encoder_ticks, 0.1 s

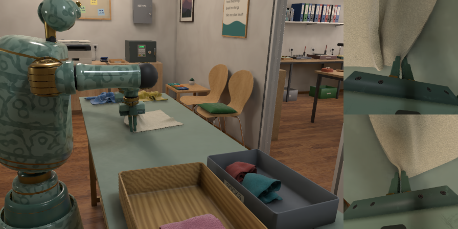R joints 103 4 -106 99 111 -87 34, 421 47 16, 5 2 -100, 100 -5 5, 5. L joints 47 56 -39 120 109 -128 -1, 442 297 15, 7 0 -100, -99 8 -7, 7. Torso joints 246. Base. Camera 148 -1268 469, 32 91 -28, 95 -32 2
3219,2095,846,3174,3313,1054,2437,5,2580,2682,1609,3419,3292,590,2036,7,246,0,0,2048

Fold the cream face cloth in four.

3216,2096,847,3166,3314,1054,2428,0,2582,2673,1607,3406,3286,589,2030,7,245,0,0,2048
